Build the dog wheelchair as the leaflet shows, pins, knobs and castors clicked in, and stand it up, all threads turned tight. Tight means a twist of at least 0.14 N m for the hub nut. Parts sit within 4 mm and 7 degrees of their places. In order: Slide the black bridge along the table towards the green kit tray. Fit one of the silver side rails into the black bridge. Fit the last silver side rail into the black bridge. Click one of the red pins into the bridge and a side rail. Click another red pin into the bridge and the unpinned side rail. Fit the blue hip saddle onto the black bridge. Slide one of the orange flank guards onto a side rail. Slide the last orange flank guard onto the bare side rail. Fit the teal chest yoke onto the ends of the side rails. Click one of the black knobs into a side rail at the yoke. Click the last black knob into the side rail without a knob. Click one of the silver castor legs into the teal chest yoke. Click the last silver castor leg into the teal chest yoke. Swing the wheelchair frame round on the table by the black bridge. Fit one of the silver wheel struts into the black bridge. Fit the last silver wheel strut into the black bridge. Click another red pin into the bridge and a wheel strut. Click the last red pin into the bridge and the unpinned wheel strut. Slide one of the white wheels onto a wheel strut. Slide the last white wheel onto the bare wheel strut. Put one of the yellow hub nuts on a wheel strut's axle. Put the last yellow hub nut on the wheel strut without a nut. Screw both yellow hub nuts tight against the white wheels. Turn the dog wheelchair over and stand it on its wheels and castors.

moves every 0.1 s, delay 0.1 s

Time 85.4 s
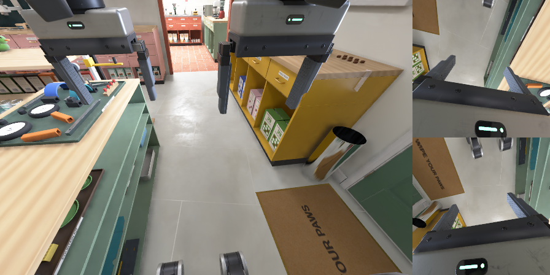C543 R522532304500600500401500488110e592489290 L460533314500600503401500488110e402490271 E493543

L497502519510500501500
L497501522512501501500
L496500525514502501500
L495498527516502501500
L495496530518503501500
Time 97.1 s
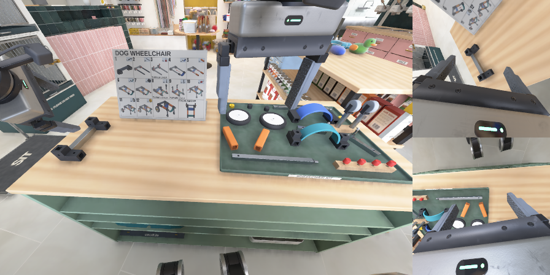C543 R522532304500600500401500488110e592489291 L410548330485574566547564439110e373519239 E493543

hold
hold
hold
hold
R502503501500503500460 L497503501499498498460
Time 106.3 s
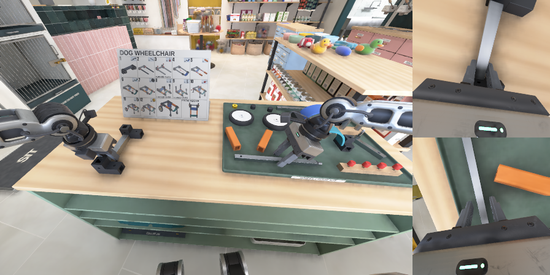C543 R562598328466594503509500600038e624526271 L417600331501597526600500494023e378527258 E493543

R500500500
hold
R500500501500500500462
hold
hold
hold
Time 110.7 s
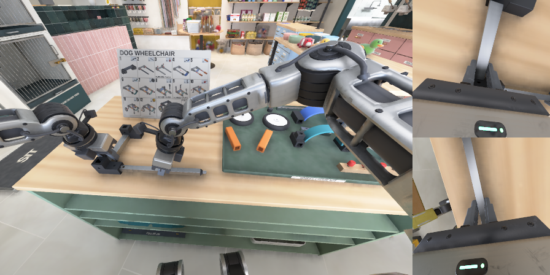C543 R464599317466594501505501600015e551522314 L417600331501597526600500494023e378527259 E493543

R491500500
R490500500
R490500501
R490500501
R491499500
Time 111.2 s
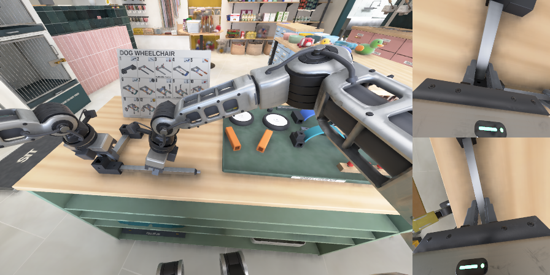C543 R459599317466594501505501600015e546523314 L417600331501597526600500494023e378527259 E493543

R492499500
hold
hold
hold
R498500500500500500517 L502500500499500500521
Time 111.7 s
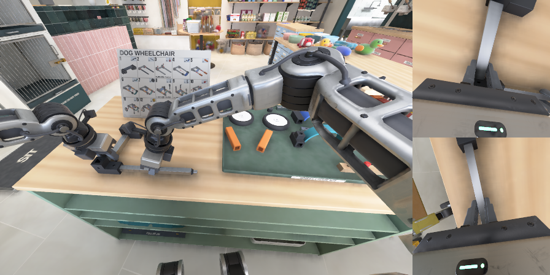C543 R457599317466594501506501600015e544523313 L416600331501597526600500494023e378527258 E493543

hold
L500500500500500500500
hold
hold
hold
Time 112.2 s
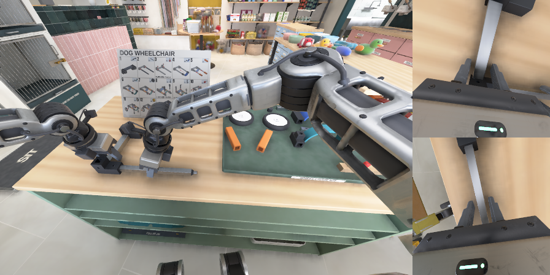C543 R456599317466594501506501600032e543523313 L417600331501597526600500494044e378527259 E493543

R501498500 L500498500
R501494500 L500494499
R502488500 L500486498
R503481500 L500479497
R510475499500501499500 L505473499500501500500
R522471499500502498500 L515470503501503500500
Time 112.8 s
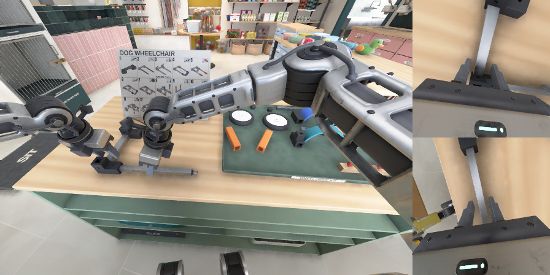C543 R457594317466594501506501600032e545521313 L417594330501597526600500494044e378525257 E493543

R538474498501503496500e532474497 L530475509502507499500
R554483496501504494500e541473494 L545486517503510499500
R564490495501505492500 L554495522504512498500
R567492495500506492500 L557498524504512498500e526494537
R566492495501506492500 L557497524505512498500
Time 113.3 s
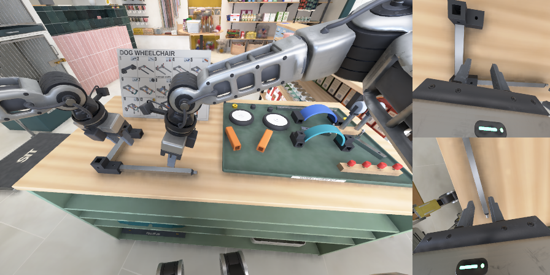C543 R480582316474596505512498599032e563508311 L435584337507595529598499480044e384521267 E493543

R567493495501506492500 L558496524505512498500
R567492495501506491500 L558497524505513497500
R567492496500506491500e548493474 L558497524505513497500
R567492495500505491500e548496470 L557497524505512498500
R567492495501506491500e549500466 L557497523505512498500
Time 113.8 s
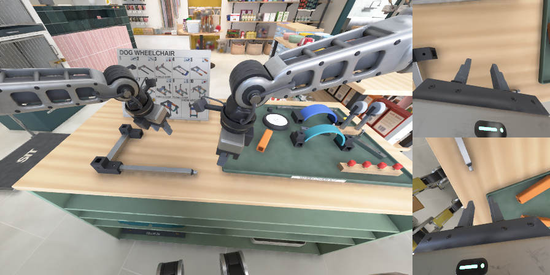C543 R515577314489599509522494597032e590502300 L466582350518592534591498458044e401521285 E493543

R567492495501506491500e548505462 L557497523505513498500
R567492495501506491500 L557497523505513498500
R568492495501506491500 L553497522505511498500
R568491495501506491500 L546497519504509498500
R567491495501506491500 L535498515503508498500
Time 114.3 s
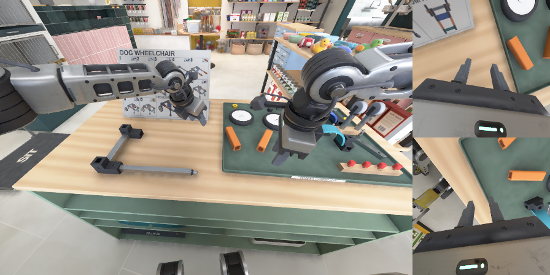C543 R551573311504599512532487594032e615508279 L496581362529589536579499438044e424524298 E493543

R567491495500506491500 L522498510502505499500
R567491495500506491500 L511499506502502499500
R568491495501506491500 L504500502
R568491494501506491500
R568491495501506491500
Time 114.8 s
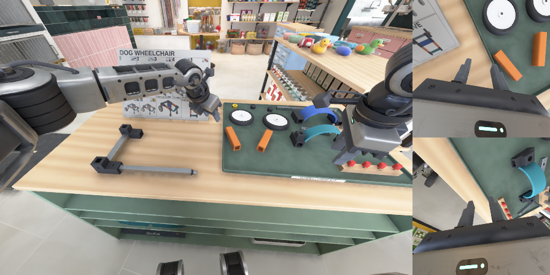C543 R586568308519597513539481590032e629528255 L507580367534587537574500432044e434527300 E493543

R568491495500506491500e502523469
R568491494500506491500e500511471
R568490493501506491500e499502473
R568490494501506491500e500495473
R569490494501506491500e499489479
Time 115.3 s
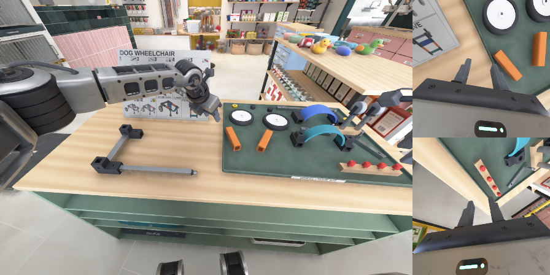C543 R621563305534593512545473585032e630539238 L507581367534587537574500432044e434527300 E493543

R569490495501506491500e499486483
R568489494501506491500e499489487
R568490494501506491500
R568490494501506491500
R568490494501506491500
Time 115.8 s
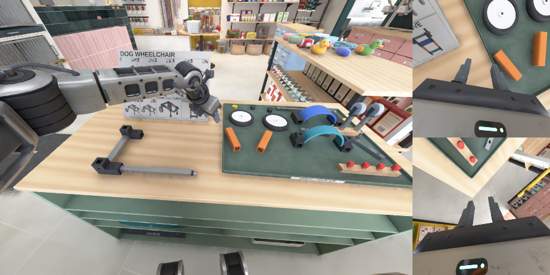C543 R657559302548587509550464579032e629535229 L507582366534587537574500432044e434527300 E493543

R567489495501506491500e501499507
R567489494501506491500
R564490494501505491500
R558490495501505492500
R546493496501504493500 L500500500
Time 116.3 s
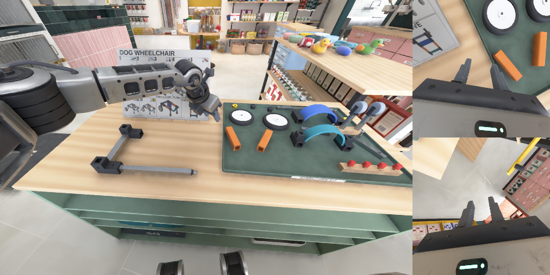C543 R692552299561579505553455573032e630532234 L507580366534587537574500432044e434526300 E493543

R531495498500502495500
R517497499500501497500
R507498500
hold
hold
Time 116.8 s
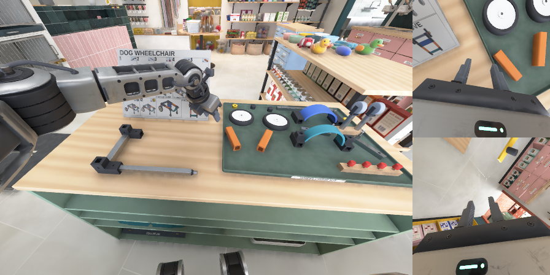C543 R706550298566575503553451570032e630530240 L507580367534587537574500432044e434526300 E493543

hold
B500500503
B500500511
B500500524
R499500502 L499500501 B500500537
L498500501 B500500548
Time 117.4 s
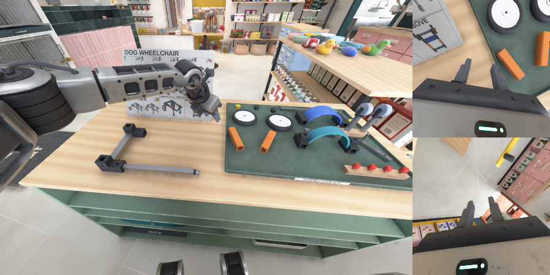C543 R706550298566575503552451570032e630530240 L507580366534587537574500432044e434527300 E493543

R499500502 B500500557
B500500565
R500500501 B500500572
L499500500 B500500576
B500500578
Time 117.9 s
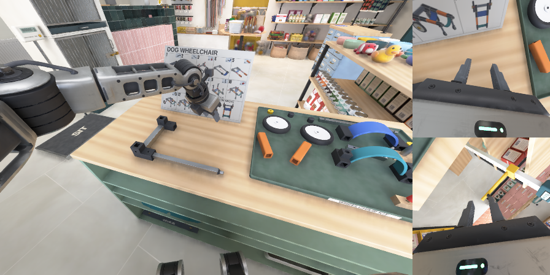C543 R706550298566575503552451570032e630530241 L507580367534587537574500432044e433527300 E493543

B500500577
B500500574
B500500569
B500500563
B500500554
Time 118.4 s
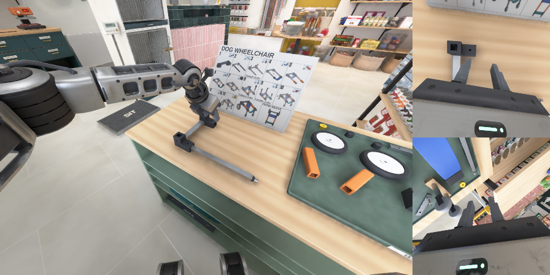C543 R706550298566575502552451570032e630530241 L507580367534587537574500432044e433527300 E493543

L501500500 B500500544
R500500499 B500500532
R501500498 L501500499 B500500520
L501500499
R501500498 L501500500
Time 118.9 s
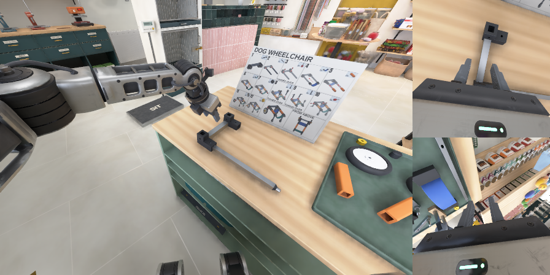C543 R706550298566575502552451570032e630530240 L507580366534587537574500432044e433527300 E493543

hold
hold
hold
R500506500499500501500
R501513500499500503500
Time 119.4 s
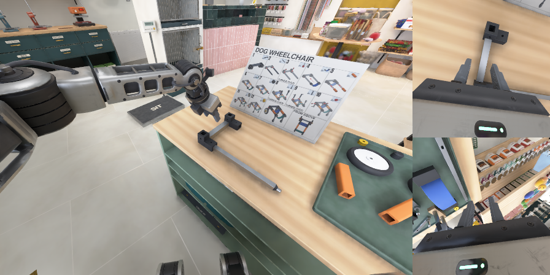C543 R707550298566575503552451570032e630530240 L507580367534587537574500432044e434527300 E493543

R502525500498500506500
R502536500497500509500
R503548500495500512500
R504555500495499514500
R503556500495499513500
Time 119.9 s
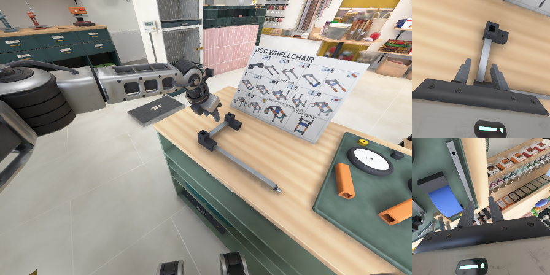C543 R708566298556583498558462572032e630530245 L507580367534587537574500432044e434527300 E493543

R502552499495500512500
R502542499497500508500
R502533500499500504500
R501527499500500502500
R500523500
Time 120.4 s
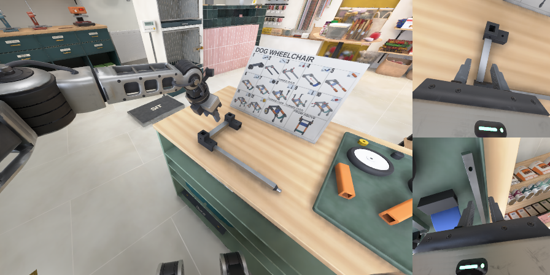C543 R709589297541591493563478575032e627533262 L507580367534587537574500432044e434526300 E493543

R500514500
hold
hold
hold
R500500499500500500468 L504508500500500500506
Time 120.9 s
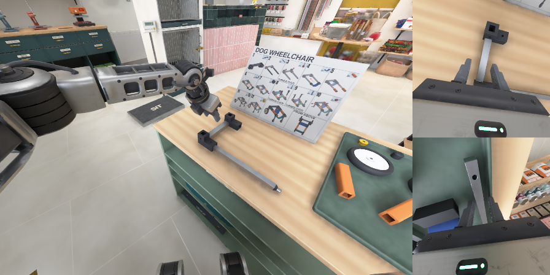C543 R709597297540591493563479575032e626536265 L507580367534587537574500432044e434527300 E493543

L509518500500501500500
L510529500
R500499501 L508535500
R498491500 L505531500
R495480500 L502523500
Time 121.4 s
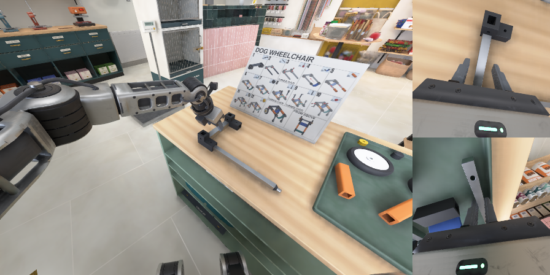C543 R709597297540592492563479574015e626536265 L511593366534587536573500432050e437533301 E493543

R488472502500500500500 L500514500
R478469506499500501500 L499509499
R466467511 L500504500
R456467516499501501500 L500501500
R450471519498501502500 L500500500
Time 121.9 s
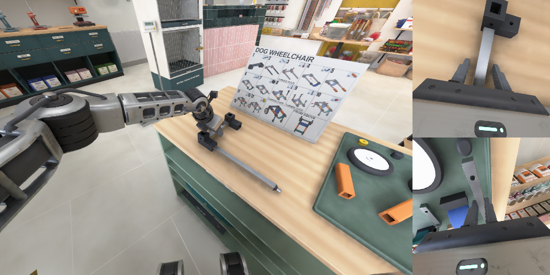C543 R697581301539592492563479575015e630530251 L511599367534587537573500432050e439537301 E493543

R447477521
R444484522498501502500
R442490522498501502500
R441495523497500503500
R441496523497500503500
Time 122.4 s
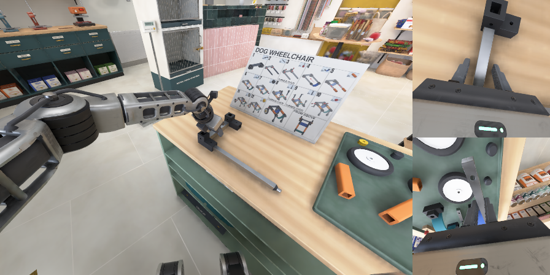C543 R668571312537592489565483574015e630529248 L511599367534587537573500432050e439537301 E493543

R441496523498501503500
R441496523498501503500
R441497523e493498529
R441499523497500502500e491496532 Le500498501
R441501523497500502500e489497533
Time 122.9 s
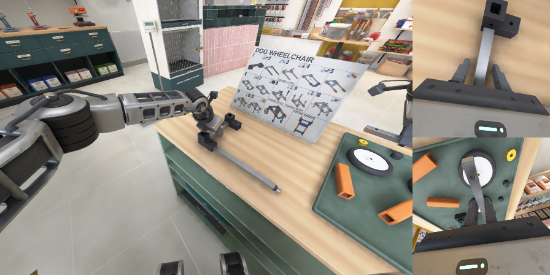C543 R637569324533593486566488574015e628530259 L511600367534587537573500432050e439537301 E493543

R442502523498501502500e486498535
R442505523498501502500e483498537
R442506523498500502500
R442506522498500502500e477494536
R442506522498500502500e474487535
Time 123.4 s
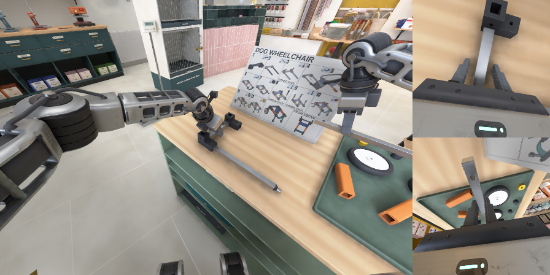C543 R609570335531593482567492574015e620528279 L511599367534587537573500432050e439536301 E493543

R443507522499500502500e470481535
R444511522499501502500e466483534
R446517522499501502500e464493532
R448523521499500502500
R450528519499500502500
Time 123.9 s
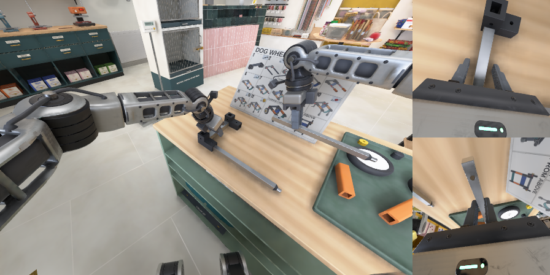C543 R576577348527594478568497573015e602521298 L511599367534587537573500432050e439536301 E493543

R454531518499500502500
R465531515499500501500
R477529512
R487525509
R492520506
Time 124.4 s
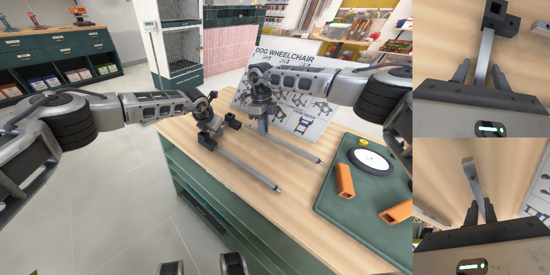C543 R557593356525594477568500573015e584529309 L511599367534587537573500432050e439536301 E493543

R496512503
R499504501500500500500
hold
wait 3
L500500500500500500460
L500500500500500500460
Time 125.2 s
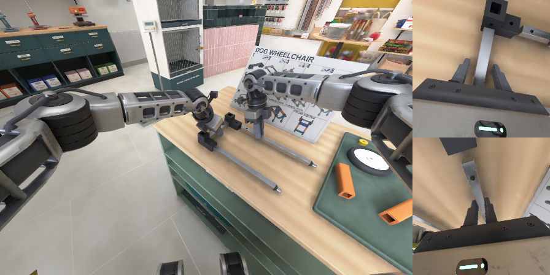C543 R555597357525594477568500573015e580532311 L511599367534587537573500432050e439536301 E493543

L500500500500500500460
L500500500500500500477
hold
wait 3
R497500503499500499500
R493500507
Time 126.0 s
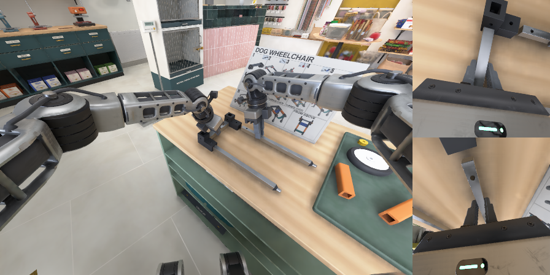C543 R555597357525594477568500573015e580532311 L511599367534587537573500432023e439536301 E493543

R491500507
R492499506
R494499506
R494500506
hold
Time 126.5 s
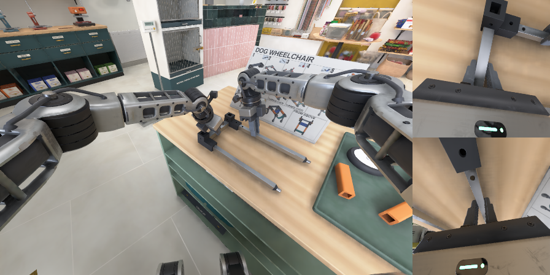C543 R551597361526593476568500573015e574533313 L511599367534587537573500432023e439536301 E493543

hold
hold
R498499502
R495499505
R493500506
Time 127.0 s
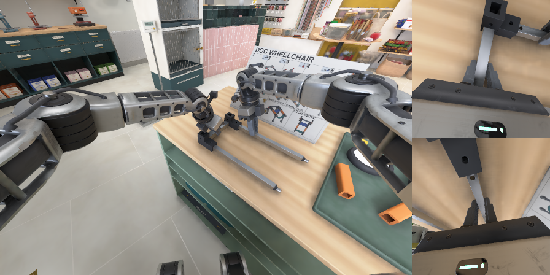C543 R550597362526594476568500573015e571533313 L511599367534587537573500432023e439536301 E493543

R493500507
R492500508
R492500507
R493500506
R494499505
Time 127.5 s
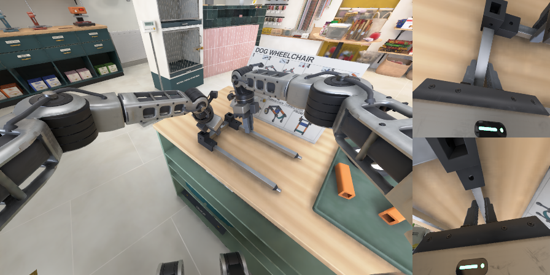C543 R546597365526594476568500573015e563534314 L511599367534587537573500432023e439536301 E493543

hold
hold
hold
R498500501500500500523 L501500499500501500521
hold
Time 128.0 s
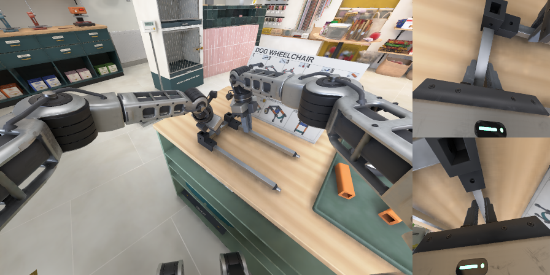C543 R545597366526593476568500573018e560535315 L511599367534587537574500432024e439536301 E493543

R500500500
hold
L500500500
hold
R500498500 L499496499
R499494501 L498490498
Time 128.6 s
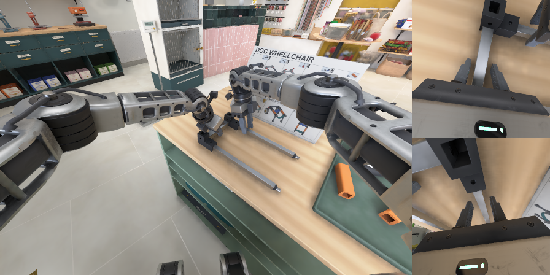C543 R545597367526593476568500573038e559535315 L511599367534587537573500432044e439536301 E493543

R498488501 L497481497
R498481502 L495473495
R501475500500501501500 L488470494
R508470496502504501500 L478474494500501502500
R520474489504509502500 L469481495500502504500
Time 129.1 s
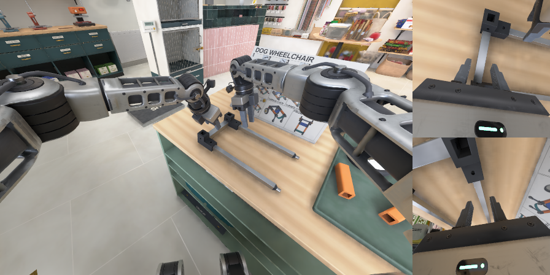C543 R545588367525594476569500572038e560531315 L507587364534587537573501432044e433530300 E493543

R532482480506514503500 L464487495500502504500
R541488474507517504500 L458491494500501505500
R545489472508519504500 L451490492500502506500
R546489471508520504500 L446489490500502507500
R546489471509519504500 L442488487500502508500
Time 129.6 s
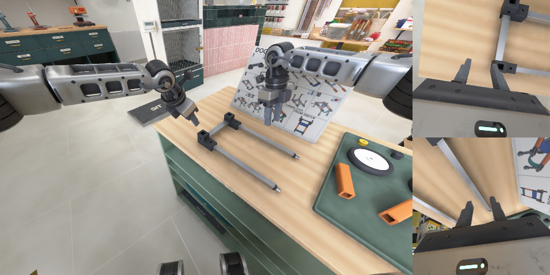C543 R564579355514598483587496550038e591524305 L484580360527589536570508429044e417524295 E493543

R546489471508519504500 L439487485501503509500
R546489472508519504500 L438486484501503509500
R542491475507517504500 L439486482500503508500
R535492480506514503500 L440486478500503509500e466490466
R525494485504510502500 L441486475500503509500e468490463
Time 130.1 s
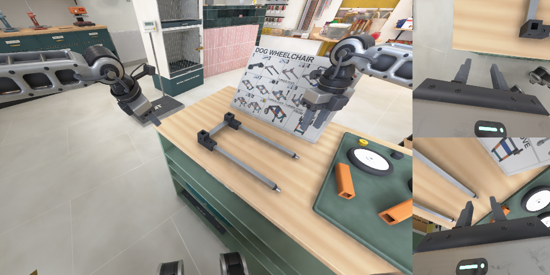C543 R588573341503600496598498518038e618525281 L452573352515592537564519426044e396519281 E493543

R516496490502507501500 L443485473500502509500
R509498495501504501500 L445485472500502509500
R504499498 L449486473501503509500
L455488474501503508500
L461489476500502507500
